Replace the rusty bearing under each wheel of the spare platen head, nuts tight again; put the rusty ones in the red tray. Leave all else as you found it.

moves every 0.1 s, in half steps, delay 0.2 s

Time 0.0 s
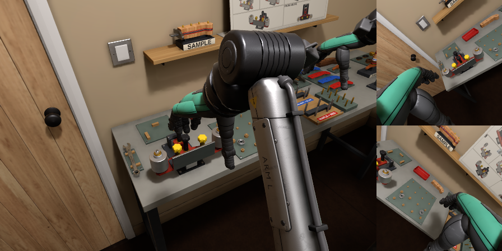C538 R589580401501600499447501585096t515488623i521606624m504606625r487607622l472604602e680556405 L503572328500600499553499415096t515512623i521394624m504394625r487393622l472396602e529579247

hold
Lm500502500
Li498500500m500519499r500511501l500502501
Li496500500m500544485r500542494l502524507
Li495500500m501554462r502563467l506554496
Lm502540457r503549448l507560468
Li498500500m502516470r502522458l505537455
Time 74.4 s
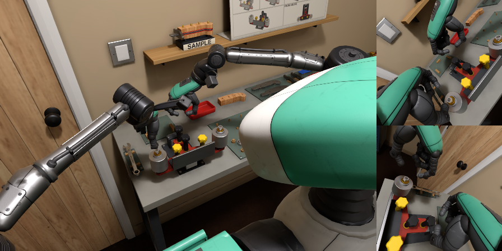C538 R488613406499600500400499502010t518529607i517565608m506543574r490540566l479539559e595570393 L468610375500600500512500401033t518484620i517418623m505453596r490460565l478461559e428569276

Lt498512498i504495499m501470503
Li502497499m501488500
hold
Lm500498500
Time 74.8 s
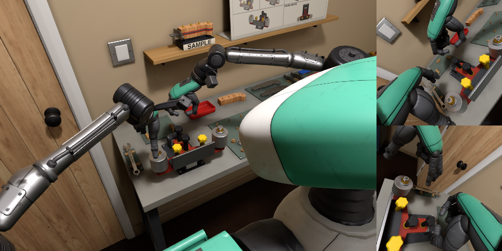C538 R488613406499600500400499502010t518529607i517565608m506543574r490540566l479539559e595570393 L468610375500600500512500401096t516512623i523396625m506397625r490460565l478461559e428569276

Rt500499500i500501501m500500501
Rt500494508i499508510m500501511
Rt501480516i500521516m499510530
Rt502470516i503533514m498538546
Rt500468508i504530505m500553539
Rt497478500i506516499m501545519
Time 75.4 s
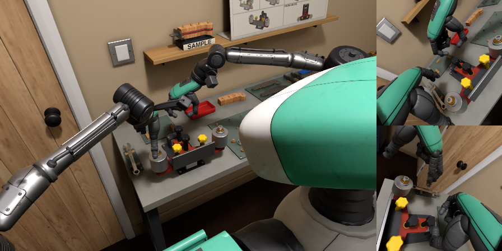C538 R488613406499600500400499502024t518521616i516576619m506544588r490540566l479539559e595570393 L468610375500600500512500401096t515513623i524394624m506394625r490460565l478461559e428569276

Rt496489498i505505498m502529502
hold
Ri501503499
hold
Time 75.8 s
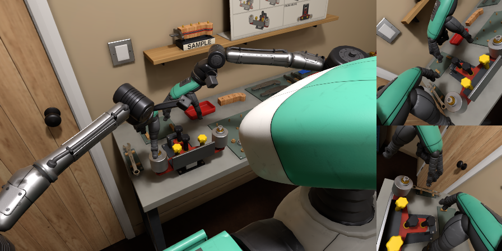C538 R488613406499600500400499502096t516489623i523603625m506600626r490540566l479539559e595570393 L468610375500600500512500401096t515513623i524394624m506394625r490460565l478461559e428569276

hold
hold
Rt500506502i500498501m500497501 L500512498t500498501i500505501m500502500
Rt500512502i500492501m500492501 L500524498t500493502i500511502m500507500
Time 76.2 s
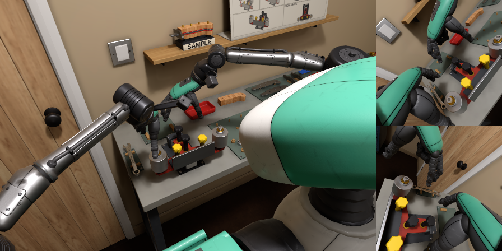C538 R488613406499600500400499502096t515487623i524604625m506606625r490540566l479539559e595570393 L468610375500600500512500401096t515513623i524394624m506394625r490460565l478461559e428569276

Rt500515501i500488500m500487500 L500536500t500488502i500510501m500512500
Rt500511500i500489500m500489500 L500544500t500488501i500505500m500512500
R500500500t500508499i500490499m500489499 L500548500i500503500m500505500
Rt500510500i500488500m500488500 L500546500t500500501i500499500m500499500l501500500
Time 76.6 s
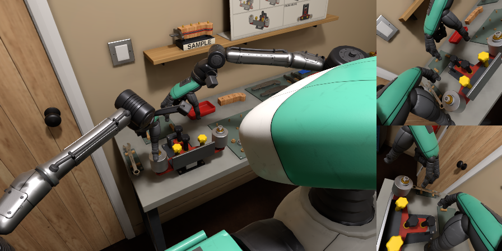C538 R488613406499600500400499502083t515499625i523596626m506597626r490540566l479539559e595570393 L468615375500600500512500401089t515507624i524404626m506401625r490460565l478461559e428571276

R500502500t500513500i500488500m500488500 L502538500t500501500i500503500m500502500l501500499
Rt500512500i500489500m500488500 L500528498t500507498i500501500m500502500l501500500e500502500
Rt500504500i500498500m500498500r500501499 L500516498t500502499i500502500
Rt500498500i500499500m500499500r500501500 Lt500501499
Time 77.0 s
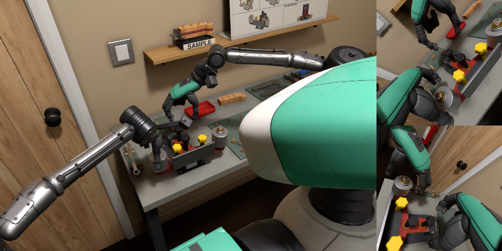C538 R488613406499600500400499502055t515512625i524581625m506582625r490540566l479539559e595570393 L469624375500600500512500401080t515501626i523406626m506406625r490460566l479461559e427575277

Rt500502500i500498500m500497500 Lt500498500
Rt500508499i500495499m500495499r500500499 Lt500497500
Rt500502500i500498500m500498500r500499500
Rt500504500i500498500m500498500r501500500 Lt500498500
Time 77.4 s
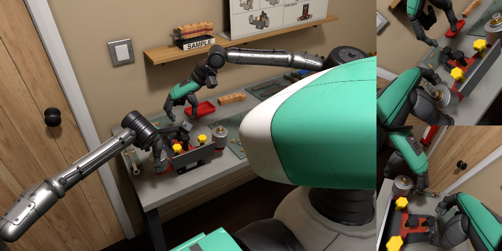C538 R488613406499600500400499502044t515517625i523575625m506576625r490540566l479539559e595570393 L469627374500600500512500401079t515502625i523408626m506408625r490460566l479461559e427574277

Rt500498500i500501500m500500501r500500501 Li500499500
Lt500493500i500504500m500505499r500499499l500500499
Ri500501500 Lt500502500i500500499m500501500r500500501l500500501
L500498502t500501500i500499500r500500501
L498498502t500494500i500503500m500504500r500500499l500500499
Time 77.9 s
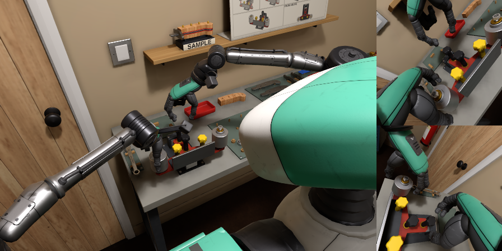C538 R488613406499600500400499502040t515519624i524574625m506574626r490540566l479539559e595570393 L469627375500600500512500401071t515497625i523410625m506411625r490460565l479461559e427574277

Lt500503499i500502500m500501500r500499500l501500500
Lt500499499i500504500m500505500
L500500500t500499499i500505500m500505500r500500501l500500501
Lt500496500
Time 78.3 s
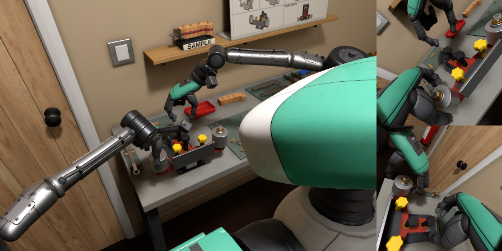C538 R488613407499600500400499502041t515519624i524574625m506574626r490540566l479539559e595570393 L468626375500600500512500401071t515497625i523411625m506412625r490460566l479461559e427574277

Lt500495500i500505500m500505500
Lt500495500i500505500m500505500
Lt500495500i500505500m500505500
Lt500495500i500505500m500505500
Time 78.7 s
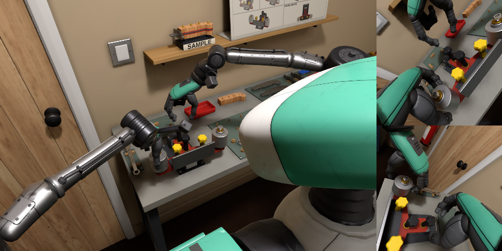C538 R488613407499600500400499502041t515519624i524574625m506574626r490540566l479539559e595570393 L468627375500600500512500401060t515493624i523417625m506418625r490460566l478461560e427574277

Lt500495500i500505500m500505500
Lt500495500i500505500m500505500
Lt500497500i500502500m500502500
Lt501480497i499509498m500509497r500500498l501500498
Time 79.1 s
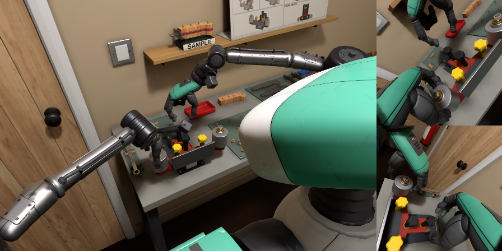C538 R488613407499600500400499502041t515519624i524574625m506574626r490540566l479539559e595570393 L468626375500600500512500401049t515488624i524423626m506424626r490460566l478461560e427574277

Lt503465491i499517496m500516494r500500497l501500497
Lt504458487i498521495m500520493r500500497
Lr500500497l501500497
Lt503458486i498522494m499522492r500500497
L500492500r500500497l500500498
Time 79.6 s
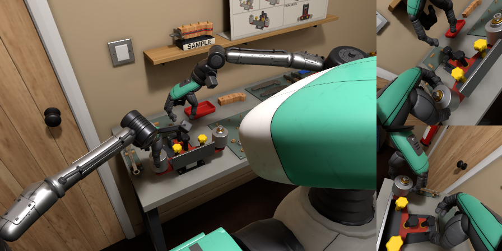C538 R488613406500600500400499502041t515519624i524574625m506574626r490540566l479539559e595570393 L468627375500600500512500401045t515485624i524424625m507425625r490460563l479461557e427574277

L500486500r500500497l500500498
L500476500
L502464498r500499497l500499498
L502448498
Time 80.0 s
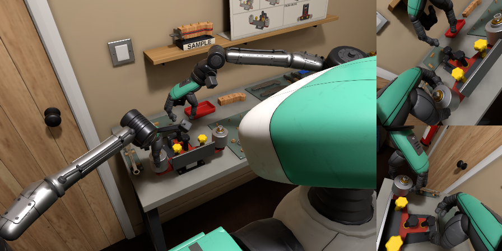C538 R488614407500600500400500502041t515519624i524574625m506574626r490540566l479539559e595570393 L468626375500600499512499401045t515485624i525425625m506425625r490460559l479461554e427574277

L502428500
L500420498t503458486i496520495r500499499l500499498
L502440498t502483493i498510498m500511498r500499499
L500456500t502489496i499512498m500509500r500499499l500499499
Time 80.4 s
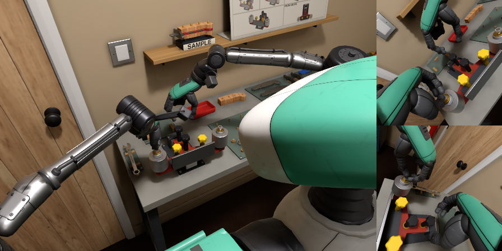C538 R488613406499600500400499502041t515519624i524574625m506574626r490540566l479539559e595570393 L468615375500600501512501401000t517452615i523443620m506444618r490459557l478460553e427572276

L500478500t498518510i502493504m501492507r500501509l501502508
Lt498515509i501496503m500495506
Lt498510506i501499502m500498504
Lt499499502l500500502
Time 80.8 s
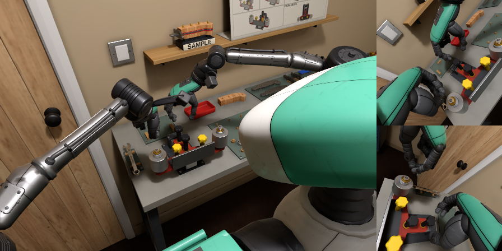C538 R488613407500600500400500502041t515519624i524574625m506574626r490540566l479539559e595570393 L468607375500600500512500401000t517457621i523441624m506444623r490460562l479460556e428569277

Lt500495500i500505500m500505500
R500498500 L500498500t500504500i500499500m500495500
R502486500 L500490500t500511500i500493500m500489500
R506474497 L500482500
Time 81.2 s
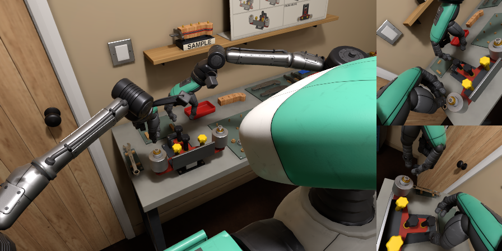C538 R488613407500600500400500502041t515519624i524574625m506574626r490540566l479539559e595570393 L468607375500600500512500401002t515461624i524443625m506445625r490460566l479461559e428569277

R525474493500504500500 L500484498500496500500t500506500
R546480490500506500500 L498494498500492500500
R571488485500508500500 L498506498500490500500
R589492482500510500500e589494486 L498516498500488500500
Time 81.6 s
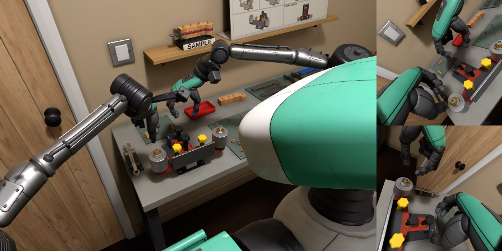C538 R492609406500600500400500504041t515519624i524574625m506574626r490540566l479539559e597569393 L468605375500600500514500401021t515471624i524435625m506435625r490460566l479461559e428568277

R597494481500512498500 L500512498
R591494480498510498500
R569496485498508498500
R546498490
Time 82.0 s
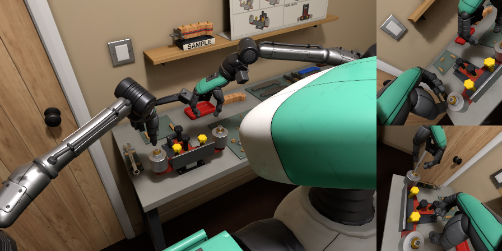C538 R513607401499600500401499513041t515519624i524574625m506574626r490540566l479539559e619569389 L468607374500600500520500402021t515471624i524435625m506435625r490460566l479461559e428569277

R521500495500502498500
R506500499
hold
hold
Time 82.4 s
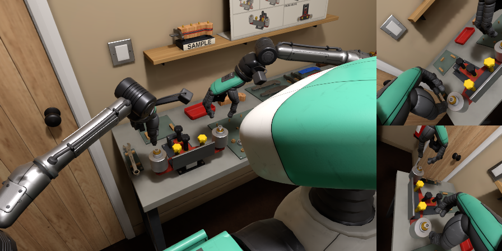C538 R519607400500600501401500515041t515519624i524574625m506574626r490540566l479539559e625570387 L468607374500600500520500402021t515471624i524435625m506435625r490460566l479461559e428569277

hold
Lt500505501i500494502m500504498
L500500500t499517502i497481502m499515486
Lt500530501i496469501m499522466
Lt500534498i493468497m500517460
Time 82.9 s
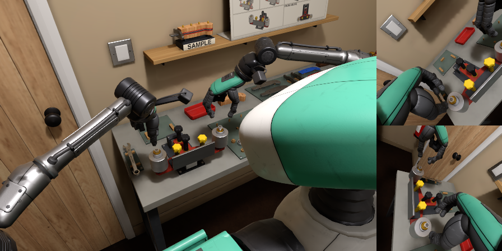C538 R519607400500600500401500515041t515519624i524574625m506574626r490540566l479539559e625570387 L468607374500600500520500402028t515477626i524427627m506442621r490460566l479461559e428569277

Lt501525496i494479495m501504471
Lm501500486
Lm501500494
Lt500501500i499496499m500500495
